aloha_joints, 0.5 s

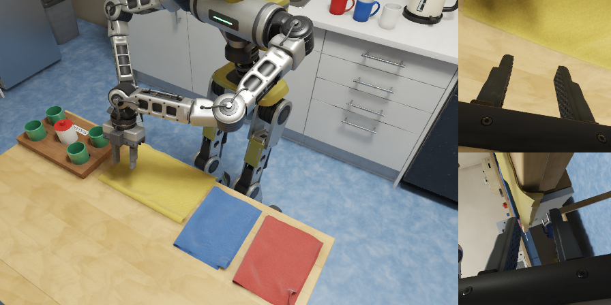R joints 51 64 -114 93 -143 -41 100, 356 -188 806, 42 87 -26, -11 -24 -97, 33. L joints 68 2 -74 68 46 -92 -100, 538 -13 912, 29 10 -95, -33 94 0, 46. Torso joints 449. Base. Camera 871 675 1691, -53 -45 -72, -65 76 1
[1.179, 0.028, -1.288, 1.192, 0.799, -1.610, -1.740, 0.42, 0.882, 1.117, -1.991, 1.630, -2.487, -0.713, 1.753, 0.30, 0.449, 0.000, 0.000, 0.000]

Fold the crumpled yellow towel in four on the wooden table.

[1.178, 0.024, -1.289, 1.190, 0.798, -1.608, -1.738, 0.42, 0.881, 1.119, -1.992, 1.631, -2.488, -0.714, 1.752, 0.30, 0.449, -0.001, 0.000, -0.155]
